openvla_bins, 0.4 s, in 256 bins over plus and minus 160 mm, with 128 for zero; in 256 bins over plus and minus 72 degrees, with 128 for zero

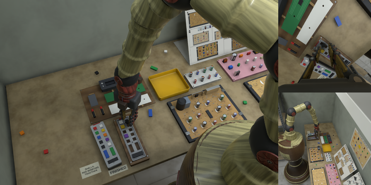R -46 105 1031, -2 60 80, 89 39 -26, 30. Base. Camera 957, 2 -60 -80

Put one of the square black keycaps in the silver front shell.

126 124 133 129 121 118 57 128 128 128
